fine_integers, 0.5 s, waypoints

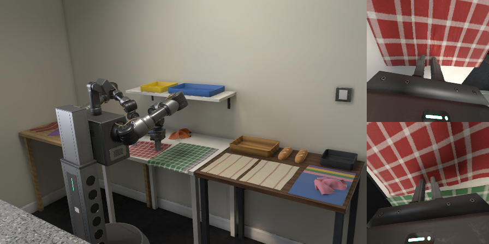R 420 -122 817, -9 -1 -100, 99 11 -9, 16. L 396 102 818, -9 -2 -100, -99 -12 9, 16. Base. Camera -1051 -1691 1645, 71 64 -29, 65 -75 -6
41970,-12178,81735,-20512,-22959,1111,1563,39571,10192,81750,22914,-20383,-918,1558,0,0,0

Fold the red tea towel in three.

39177,-12492,83755,-20553,-22996,986,2563,36789,9814,83694,22990,-20450,-835,2534,0,0,1
